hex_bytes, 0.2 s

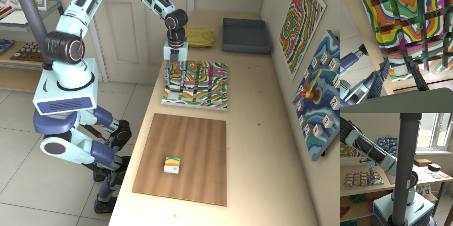R 22 656 873, 0 100 -1, 99 0 -16, 47. Camera 712, 0 70 71, 100 1 0

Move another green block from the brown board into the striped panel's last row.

7FE7FD878800800800B78
